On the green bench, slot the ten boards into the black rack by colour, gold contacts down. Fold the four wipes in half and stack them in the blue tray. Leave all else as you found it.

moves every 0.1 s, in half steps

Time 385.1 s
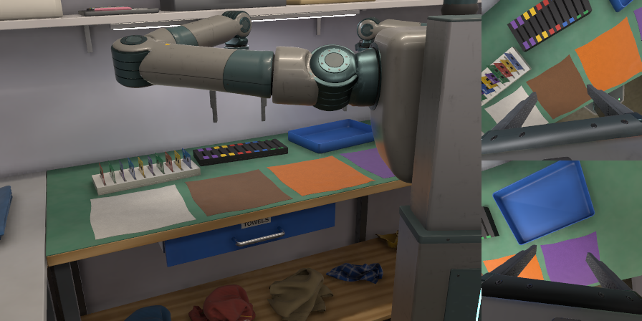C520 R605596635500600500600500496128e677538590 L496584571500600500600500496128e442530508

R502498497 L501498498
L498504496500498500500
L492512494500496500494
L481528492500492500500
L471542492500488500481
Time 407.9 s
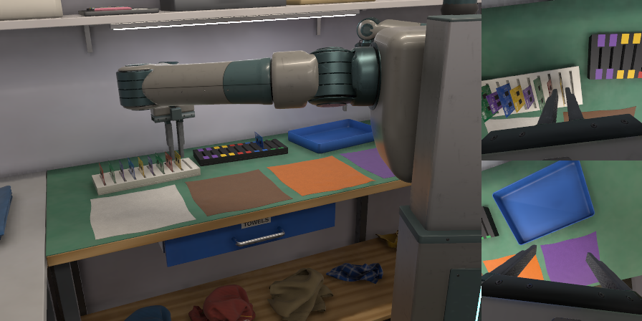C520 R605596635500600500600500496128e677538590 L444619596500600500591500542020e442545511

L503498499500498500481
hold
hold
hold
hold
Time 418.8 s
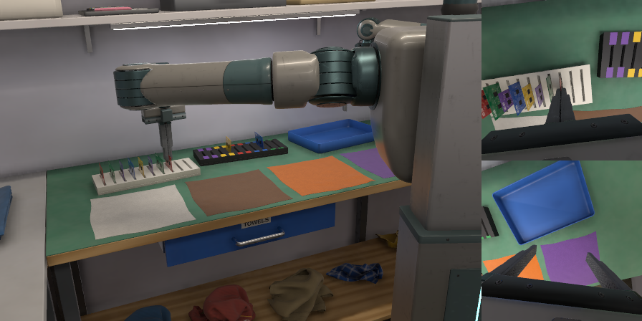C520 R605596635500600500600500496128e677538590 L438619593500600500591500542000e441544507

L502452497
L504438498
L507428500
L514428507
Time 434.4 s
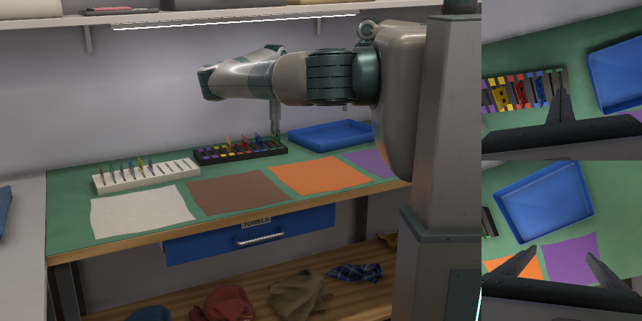C520 R605596635500600500600500496128e677538590 L527615644500600500595500531001e482554572

L501512498
L501512498
L501512498
L501512498
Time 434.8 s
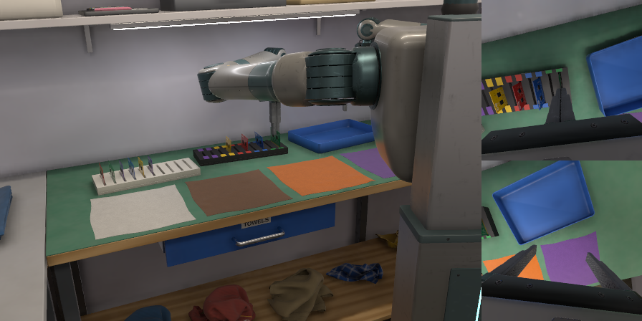C520 R605596635500600500600500496128e677538590 L527618644500600500595500531001e482556572

L502512497
L502512497
L502512497
L501512498
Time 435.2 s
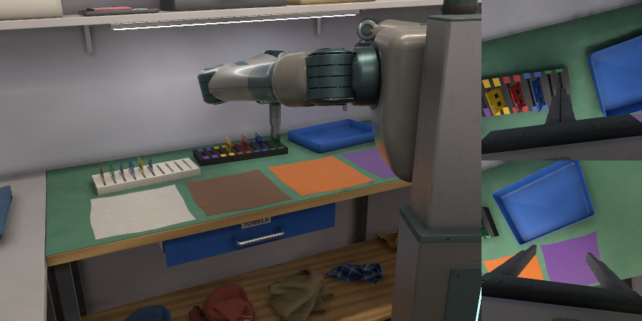C520 R605596635500600500600500496128e676538590 L527620644500600500595500531001e482557572

L501514498
L501498498
hold
hold
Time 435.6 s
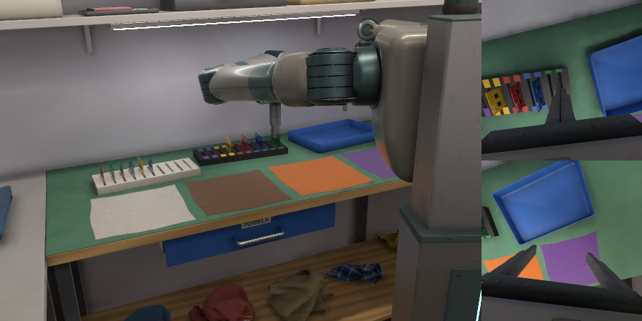C520 R605596635500600500600500496128e676538590 L527620644500600500595500531001e483557572

hold
hold
hold
L502498497500500500519
hold
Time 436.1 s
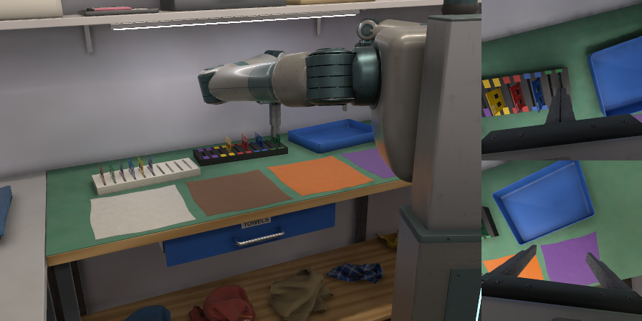C520 R605596635500600500600500496128e676538590 L527620644500600500595500531002e482557572

hold
hold
hold
hold
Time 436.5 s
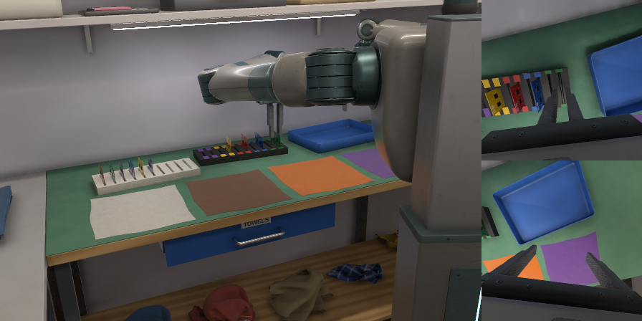C520 R605596635500600500600500496128e677538590 L527620644500600500595500531020e482557572

L501488498
L501478498
L499460497
L499446494
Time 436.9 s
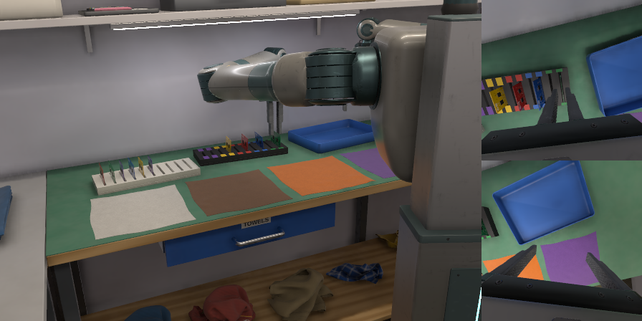C520 R605596635500600500600500496128e677538590 L527616644500600500595500531020e482556572

L493442493
L486446488
L474460482
L458474473
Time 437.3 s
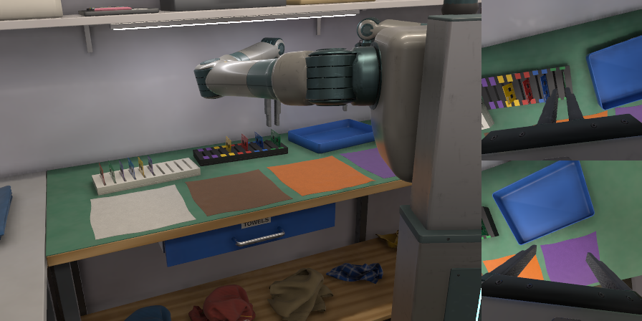C520 R605596635500600500600500496128e677538590 L524608643500600500595500531020e480552571

L437486461
L419492451500498500500
L402496442
L391496436500496500500e426492424
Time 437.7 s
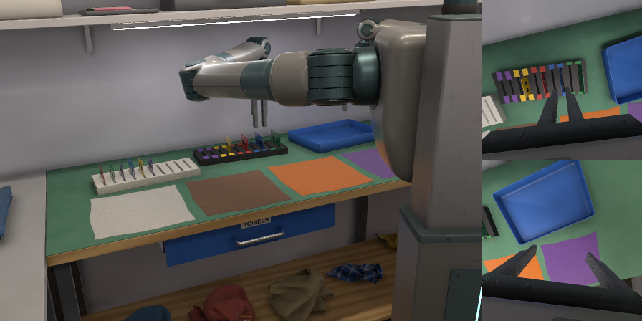C520 R605596635500600500600500496128e676538590 L511607635500600500595500532020e471552563

L384496432500496500500e425488416
L383496431500494500500
L383498431
L383498431499494502500
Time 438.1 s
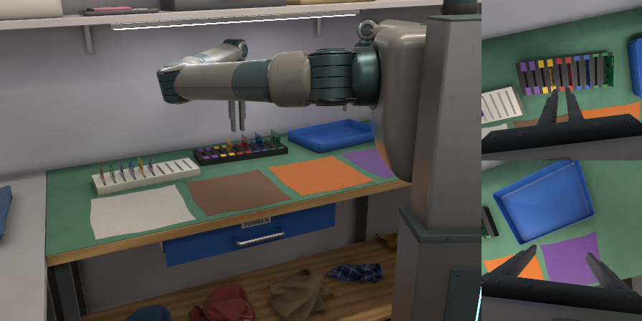C520 R605596635500600500600500496128e677538590 L492607624500600501594500534020e458550548

L383498431
L383496431500494500500
L383496431
L381496429500494500500
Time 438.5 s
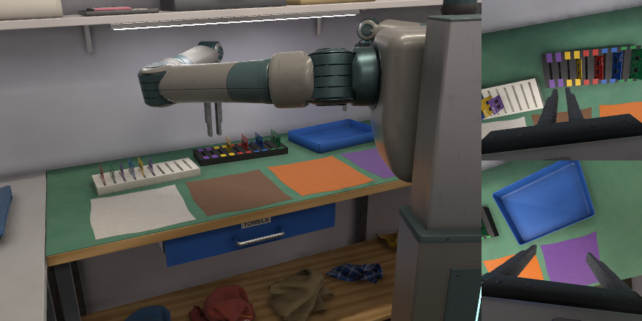C520 R605596635500600500600500496128e677538590 L472607613500600501593499537020e449548533

L381498429
L381498432499494502500
L381496432
L383496431499494502500
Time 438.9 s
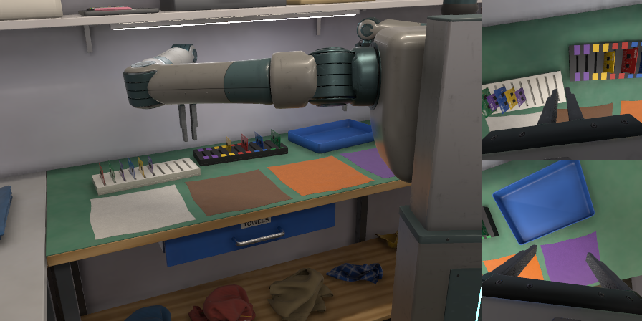C520 R605596635500600500600500496128e677538590 L453607602500600500592500539020e444546519

L381496429500494500500
L384498432
L391500436500496500500
L405502444
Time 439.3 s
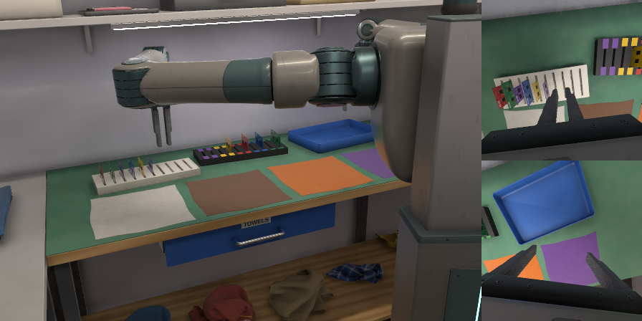C520 R605596635500600500600500496128e677538590 L434608592501600500591499542020e441543507

L427510454
L448518466
L467522477
L482522487
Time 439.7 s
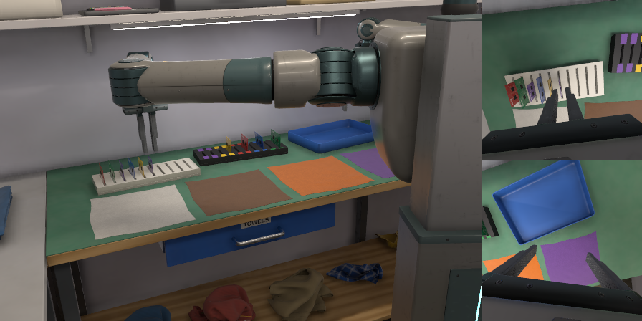C520 R605596635500600500600500496128e677538590 L425611587501600500591499542020e440542502

hold
L499506497
hold
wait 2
L501500498
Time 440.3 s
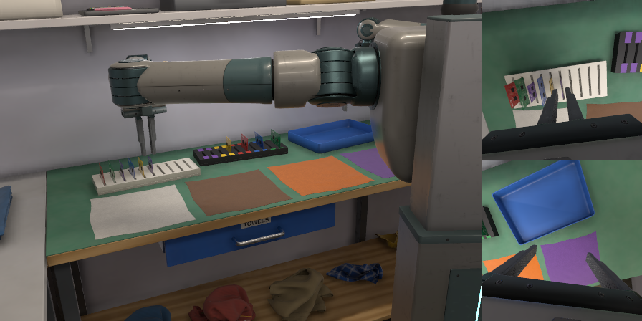C520 R605596635500600500600500496128e677538590 L424612586500600500591500542020e440542502

L501504498
L503514499
L503522499
L503528499
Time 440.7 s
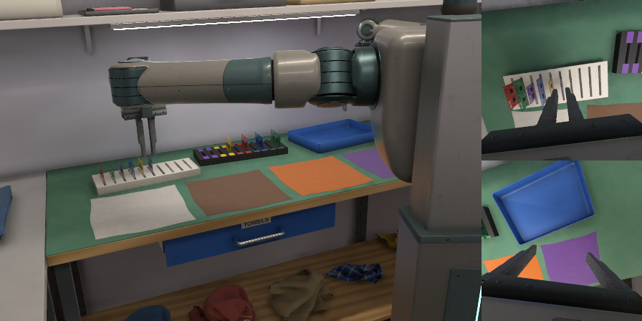C520 R605596635500600500600500496128e677538590 L424615586500600500591500542020e440542502

L503528499
L502524501
L501516498
L501508498
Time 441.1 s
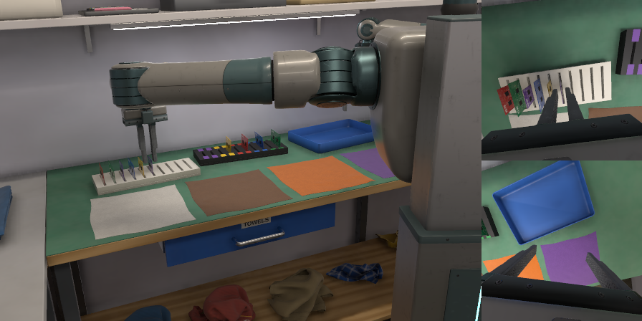C520 R605596635500600500600500496128e677538590 L424619587500600500591500542020e440543503

hold
hold
L501496498500500500480
hold
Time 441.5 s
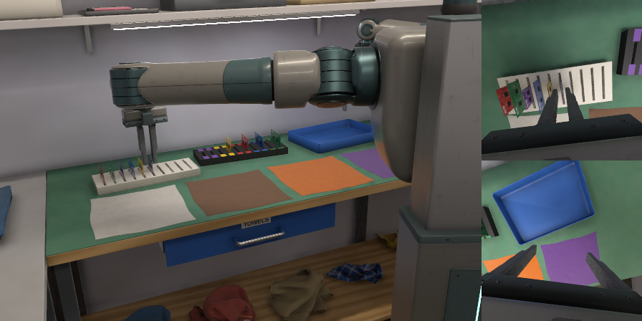C520 R605596635500600500600500496128e677538590 L424620587500600500591500542015e440543503

hold
hold
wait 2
L502492497
L502486497
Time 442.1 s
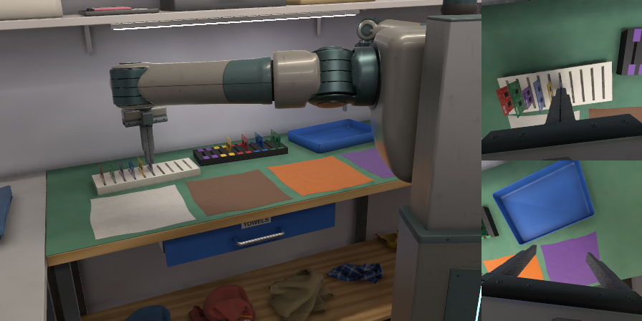C520 R605596635500600500600500496128e677538590 L424619587500600500591500542000e440543503

L502474497
L503462499
L506452502
L511446505
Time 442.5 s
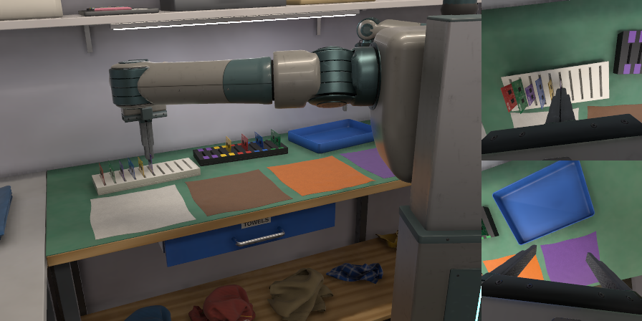C520 R605596635500600500600500496128e677538590 L424615587500600500591500542000e440542503

L518450513
L526460518
L538474529
L550484540500502500500
